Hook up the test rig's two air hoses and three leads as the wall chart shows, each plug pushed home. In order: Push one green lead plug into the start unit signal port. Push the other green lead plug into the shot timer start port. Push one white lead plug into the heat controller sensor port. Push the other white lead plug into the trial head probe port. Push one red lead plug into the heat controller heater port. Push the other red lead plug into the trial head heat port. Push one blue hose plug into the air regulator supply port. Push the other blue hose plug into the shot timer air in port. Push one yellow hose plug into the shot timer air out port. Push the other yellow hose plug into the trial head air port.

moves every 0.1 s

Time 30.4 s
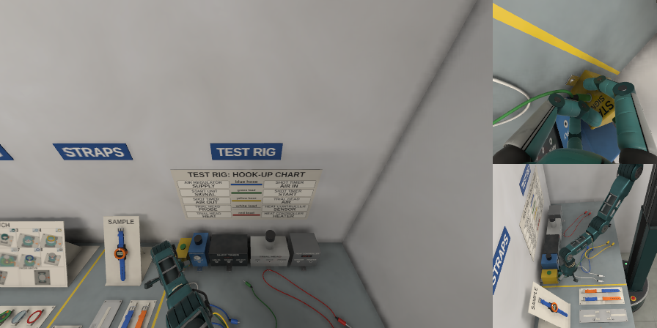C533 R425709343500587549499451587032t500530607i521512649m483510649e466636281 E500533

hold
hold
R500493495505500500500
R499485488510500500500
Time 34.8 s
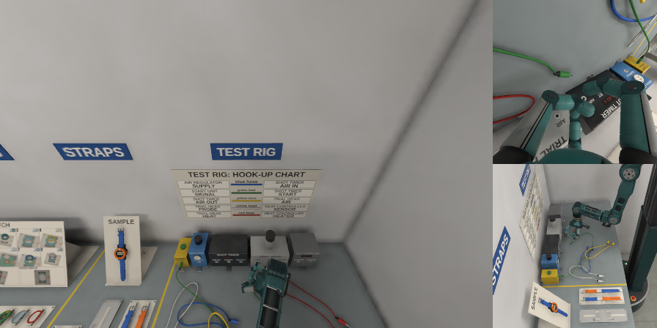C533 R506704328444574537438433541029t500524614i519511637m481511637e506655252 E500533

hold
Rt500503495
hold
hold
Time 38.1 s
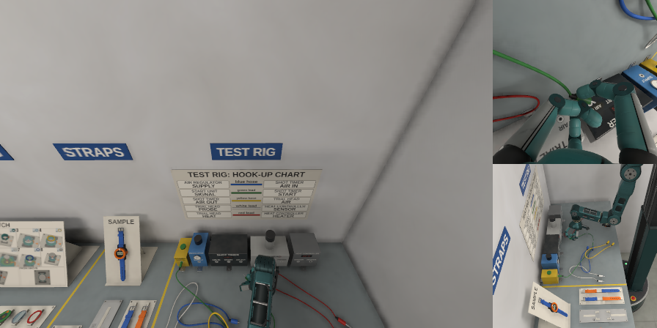C533 R505706328457583535433445550020t500529606i511506634m488507634e505655253 E500533

R484486500507517503500
R483489501506518502500
R483493501505519502500
R482495501503519503500
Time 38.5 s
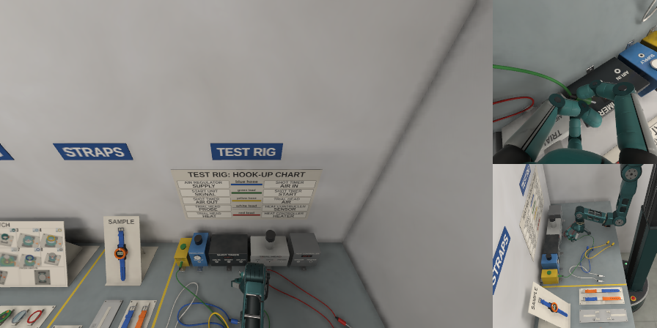C533 R498701329468578553451438561020t500529605i511506634m488507634e503656245 E500533

R482496500502519503500
R482497501502518503500
R481498501501518503500
R480499502500519503500
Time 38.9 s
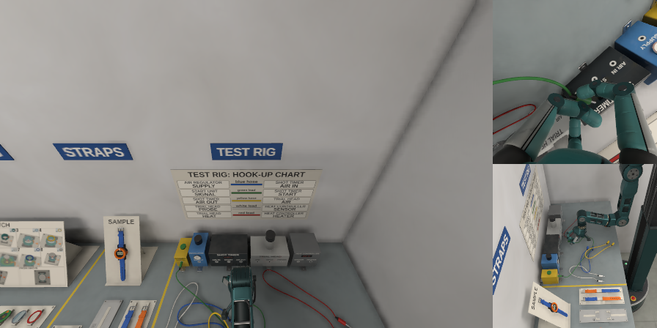C533 R491700330480576562470435570020t500529605i511506634m488507634e502656242 E500533

R481501502499519503500
R481504502498519503500
R482508503496518502500
R483512505494517501500
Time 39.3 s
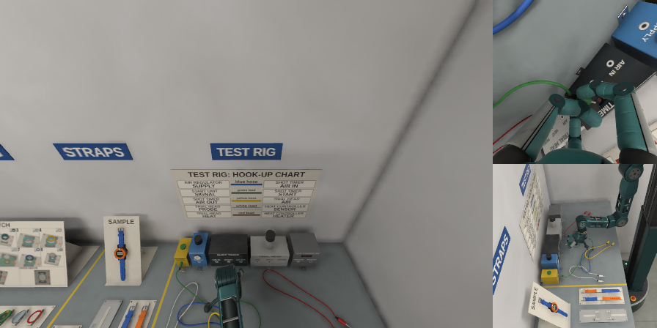C533 R483702331495578562492437578020t500529605i510506634m488507634e501656244 E500533

R487517512490513501500
R492521518486509501500
R498518518487504500500
R500513513490502500500
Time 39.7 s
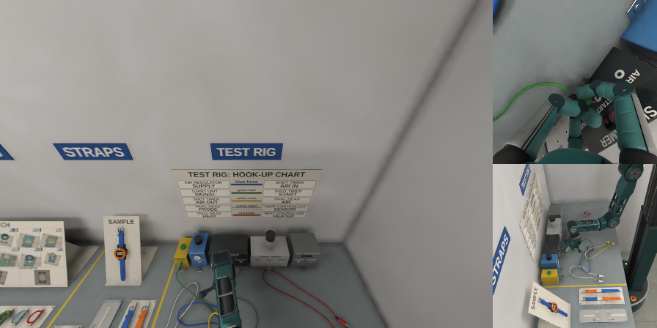C533 R481709336501586550501450586020t500529605i510506634m488507634e497654258 E500533

R501507507494500500500
R500503503
hold
hold
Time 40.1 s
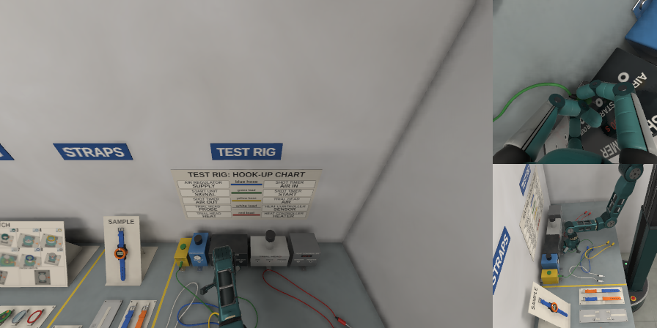C533 R481711338501589546501454589020t500529606i510506634m488507634e496652263 E500533

hold
hold
hold
R500500504500502500500
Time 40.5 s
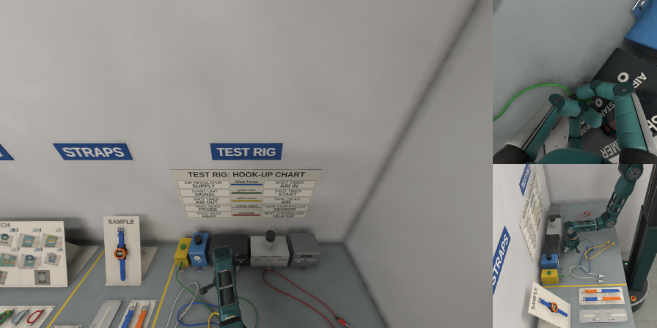C533 R481711338501589546501454589020t500529605i510506634m488507634e496652263 E500533

R499501507500503500500
R500501508500503500500
R501501506
R502501504
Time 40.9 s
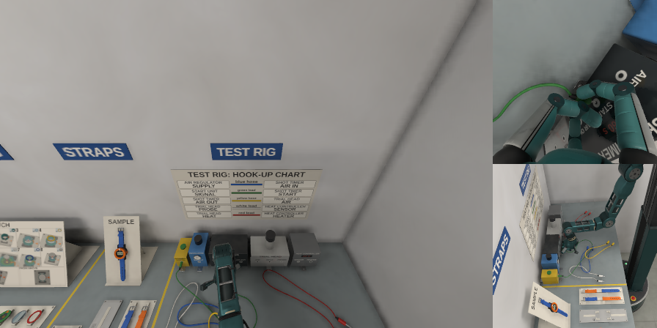C533 R481712340503589545504455589020t500529605i510506634m488507634e496651266 E500533

R501500503
R501497503
R500493504
R500491505
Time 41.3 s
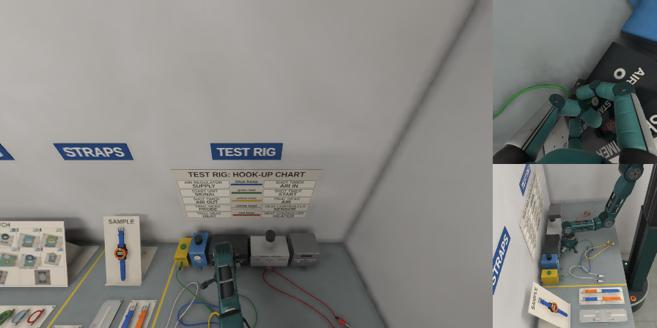C533 R481711341503589545504455589020t500529605i510506634m488507634e496651267 E500533

R500490506
R500493506
R500495506t500500501
hold
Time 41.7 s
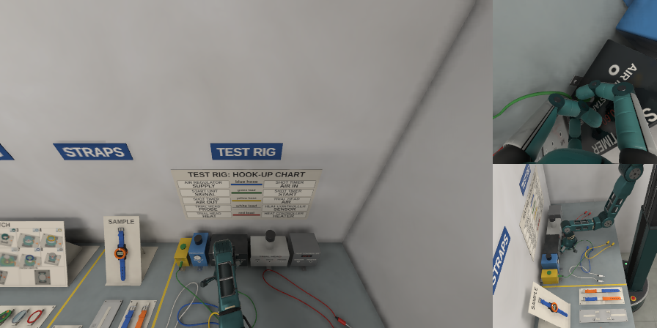C533 R481709342503589545504455589020t500529606i510506634m487507634e495651268 E500533

hold
hold
R500498507
R500499510
R501498512
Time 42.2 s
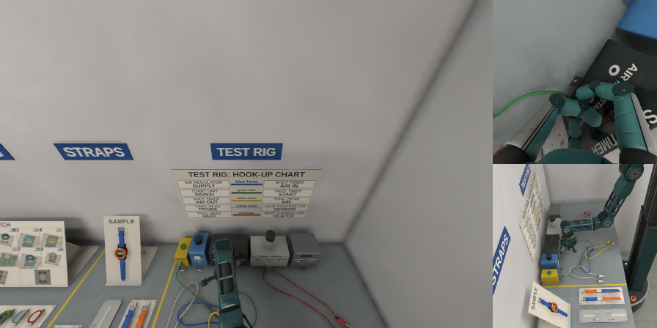C533 R481709343503590544504456590020t500529606i509505633m487507634e495650269 E500533

R501496514
R500495515
R499496516504500501500
R500495516506500501500
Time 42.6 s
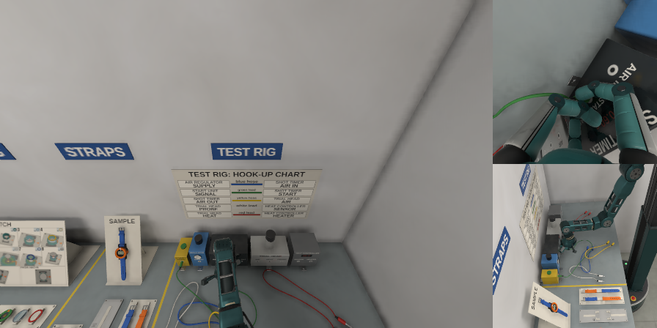C533 R481709344502589545504455589020t500529606i509505632m487508633e495650271 E500533

R501494515506500500500
R501494515506500500500
R500495515507500500500
R500495515507500501500
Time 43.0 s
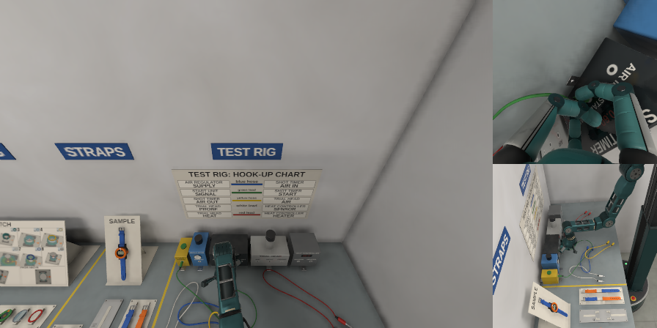C533 R481709345503586551504449586020t500529606i508505632m487508633e496651268 E500533

R501495515506500501500
hold
hold
R500495515
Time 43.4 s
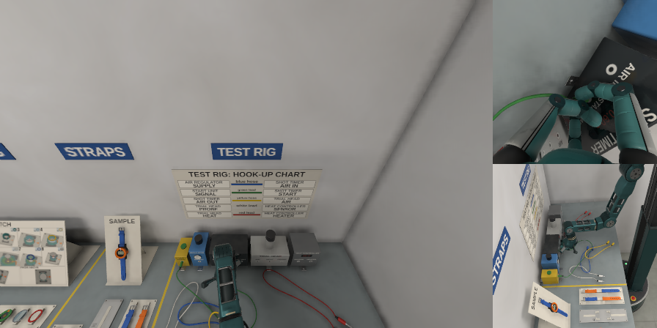C533 R481710345502585553504447585020t500529606i508505632m487508633e496652266 E500533

hold
R500495514
R500496514
R500495514
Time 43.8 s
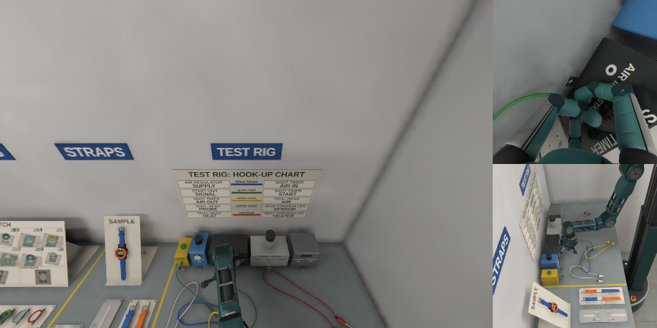C533 R481710345502585553504447585019t500529606i508504630m486508634e496652266 E500533

hold
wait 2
Rt500499498
Rt500497496
Rt500495498
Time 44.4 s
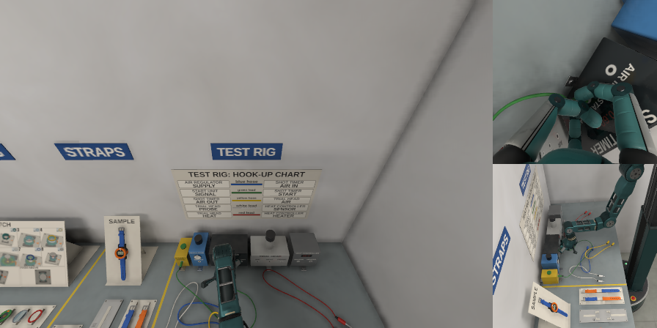C533 R481710345502585553504447585019t500528604i507504630m486508634e496652266 E500533

Rt500499498
Rt500502502
Rt500503503
hold
R501494512
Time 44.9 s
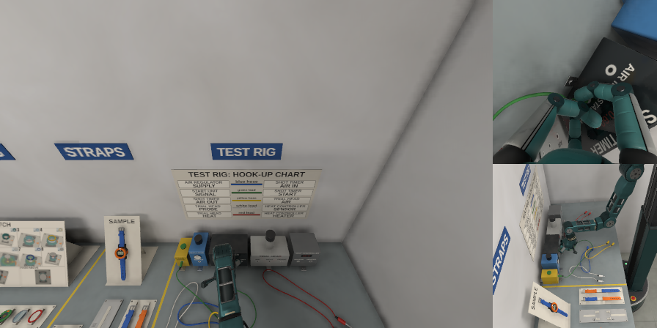C533 R481710345502585553504447585019t500529605i507504630m486508634e496652266 E500533

R501495510
R502495507
R502496506
R502496505
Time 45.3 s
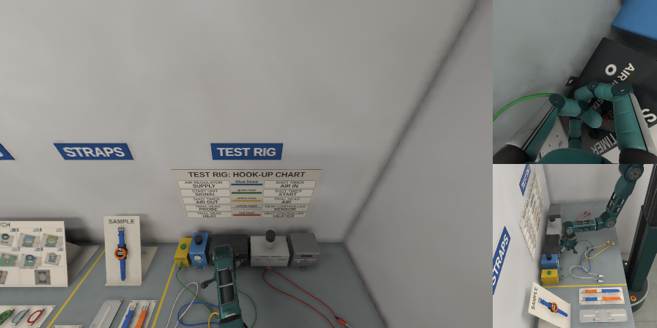C533 R481710344502584554504446584019t500529605i508504631m486508635e496652264 E500533

hold
hold
hold
R500498505501504500500
R499499505501506500500
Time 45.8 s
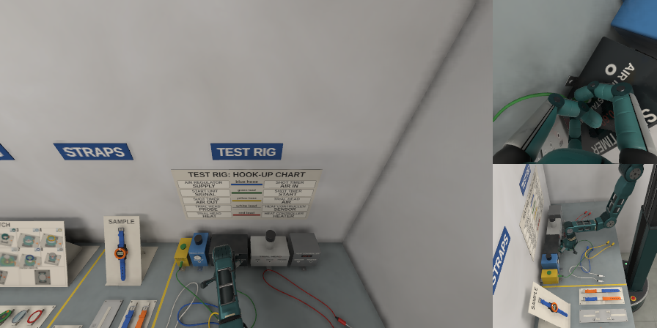C533 R481710344504584554507446584019t500529605i508504631m486508635e496652264 E500533

R500498507501505501500
R501497510
R501497511
R500497512501500500500
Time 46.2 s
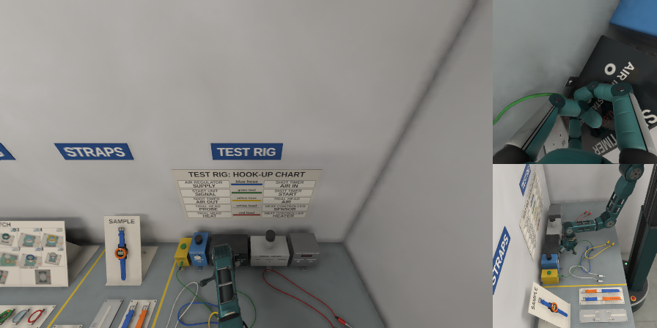C533 R481710345505585553509447584019t500529605i507504630m486508634e496652266 E500533

R500496513
R501495513
hold
R500496513
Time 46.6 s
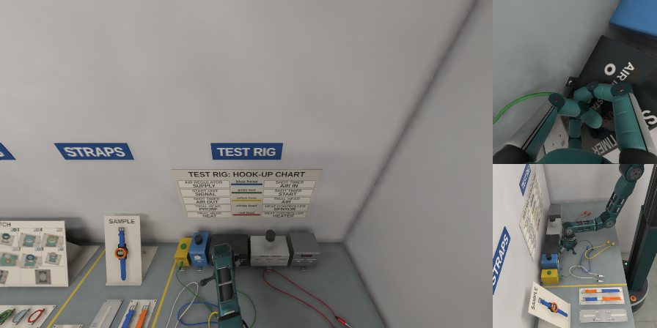C533 R481710345505585553509447584019t500529605i507504630m486508635e496652266 E500533

hold
hold
hold
R501496510
R501496508
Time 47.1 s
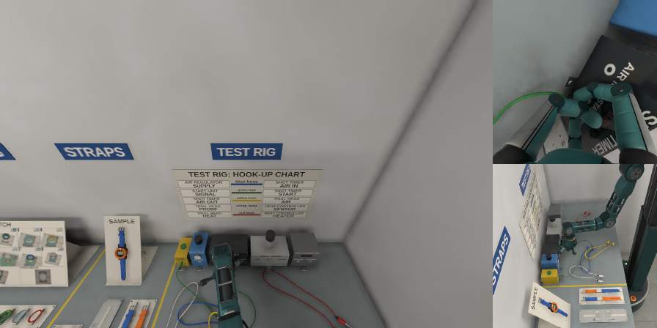C533 R481710345505585553509447584019t500529604i507504629m486508635e496652266 E500533

R501497506t500499500
R501497505t500497496
R501498504t500496498
Rt500498497
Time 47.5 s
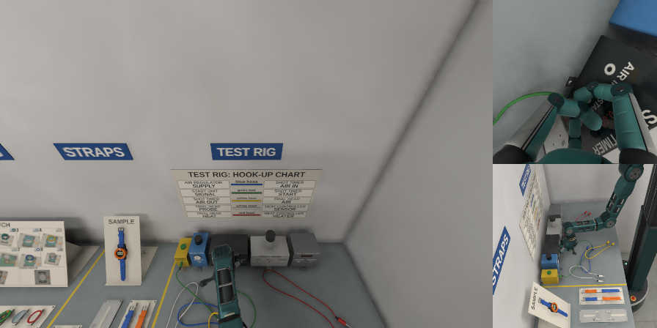C533 R481710345505584554509446584018t500528602i507504630m486508635e496652265 E500533

Rt500501502
Rt500503504
hold
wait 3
R501497507
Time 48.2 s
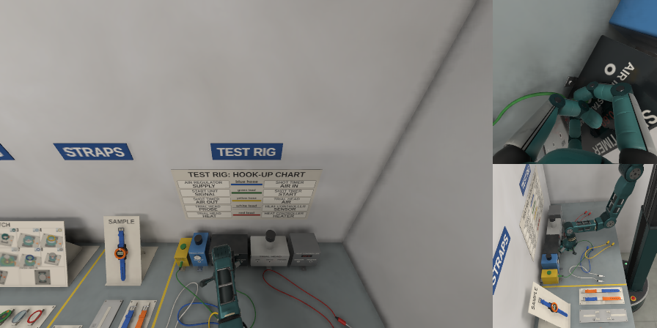C533 R481710345505584554509446584019t500529605i507504630m486508635e496652265 E500533

R501497510
R501496511
R500496512
R501495513
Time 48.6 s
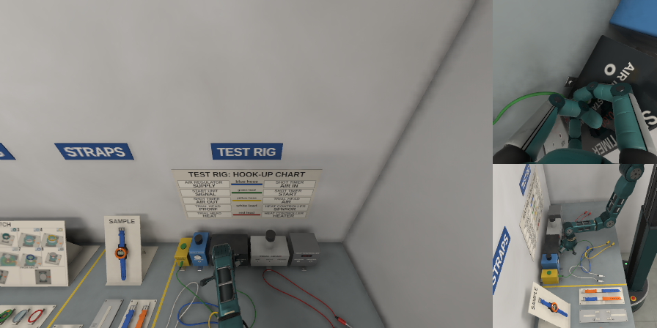C533 R481710346505585553509447584019t500529605i506504629m486508635e496652267 E500533

hold
R501495513
R500495513
hold
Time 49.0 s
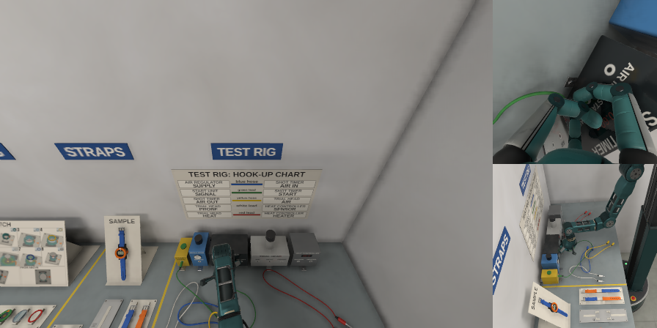C533 R481710346505585553509447584018t500529604i506503629m486508635e496651267 E500533

R501495513
Rt500499500
Rt500497497
Rt500495500
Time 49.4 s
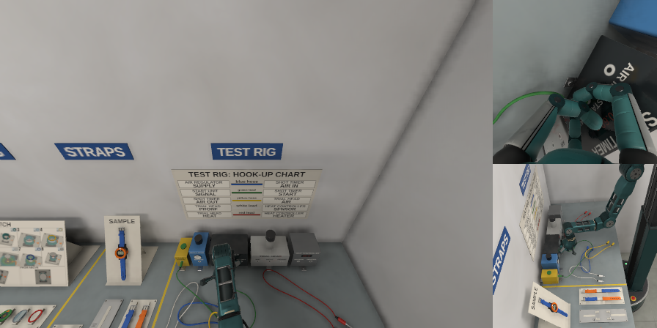C533 R481710346505585553509447584017t500528601i505503628m486508635e496651267 E500533

Rt500494501
Rt500494500
Rt500496498
hold
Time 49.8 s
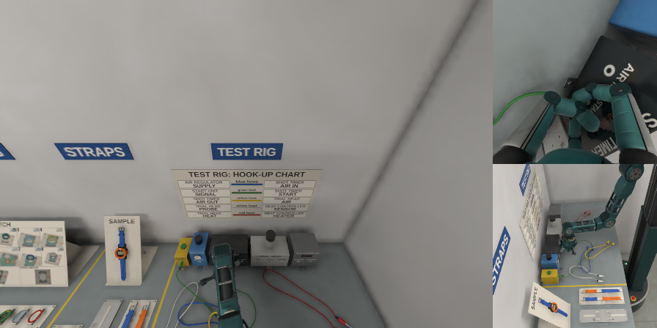C533 R481710346505585553509447584013t500523599i505503628m486508636e496651267 E500533

Rt500507507
R502495511t500507508
R502495508t500505508
R502495506t500502504
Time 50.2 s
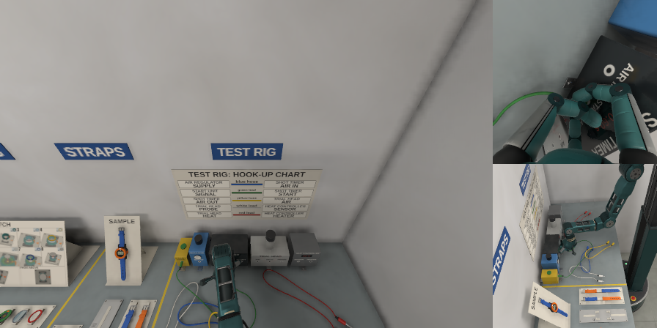C533 R481710346505584553509446584018t500529605i505503628m486508636e496652266 E500533

R502496505
R502497504t500499497
hold
hold
Rt500499502
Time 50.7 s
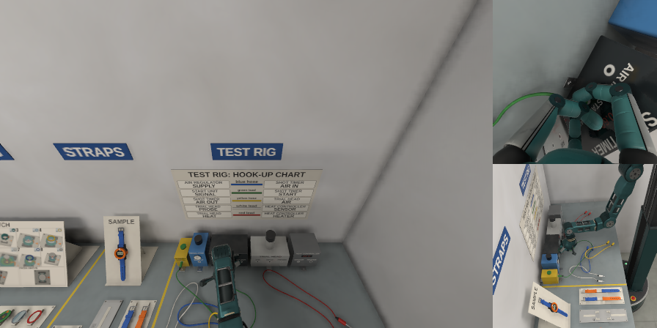C533 R481710345505584554509446584018t500529602i505503628m486508636e496652265 E500533

Rt500500504
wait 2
R502498503t500500502
R502500503
R502501502
Rt500497498
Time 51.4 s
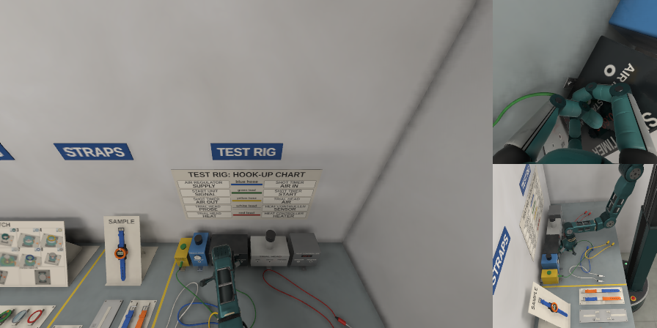C533 R481710345505584554509446583018t500530604i505503628m486508637e496652265 E500533

Rt500495500
Rt500492502
Rt500492503
Rt500493501
